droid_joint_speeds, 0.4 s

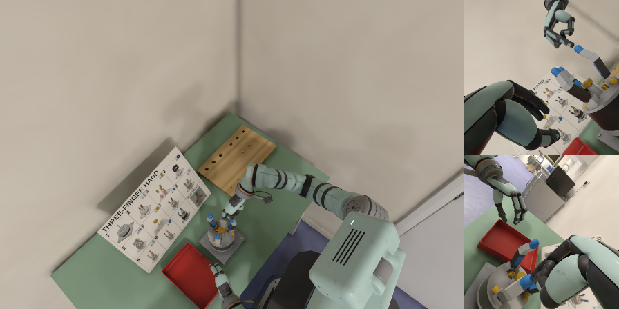R joints 40 28 -15 118 103 -114 29, 423 -79 1025, -1 11 -99, 39 92 9, 0, tips 19 39 69, 14 43 105, 5 37 63. L joints 44 61 -85 140 -21 -77 119, 379 94 955, 62 -32 -72, -64 32 -70, 24, tips 13 -21 104, 18 -58 105, 4 -58 105. Torso joints 283. Base. Camera 196 250 2086, 30 -44 -85, -84 -54 -1

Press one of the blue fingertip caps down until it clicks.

[-0.07, -0.04, 0.08, 0.07, -0.07, 0.06, -0.11, 1.00, -0.001, -0.003, 0.000, 0.000, -0.002, 0.000, 0.000, 0.000, 0.000, 0.00, 0.00, 0.00, 0.00, 0.00, 0.00, 0.00, 0.70, 0.000, 0.000, 0.000, 0.000, 0.000, 0.000, 0.000, 0.000, 0.000, 0.000, 0.000, 0.000, 0.000]
